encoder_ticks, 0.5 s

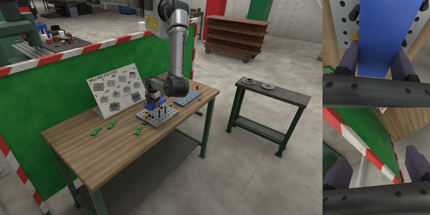R joints 92 34 -70 100 95 -111 67, 513 -150 1552, 0 0 -100, 0 100 0, 94. L joints 17 38 -93 114 15 -76 114, 147 134 1001, 1 0 -100, -44 90 0, 56. Torso joints 728. Base. Camera 507 1189 1739, -31 -76 -57, -93 38 -1
3094,2432,1254,3183,3134,789,2814,94,2237,2483,994,3342,2221,1189,3347,56,728,0,0,2048

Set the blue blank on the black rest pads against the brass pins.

3094,2432,1254,3184,3134,789,2814,94,2217,2445,982,3245,2202,1251,3348,46,728,0,0,2048
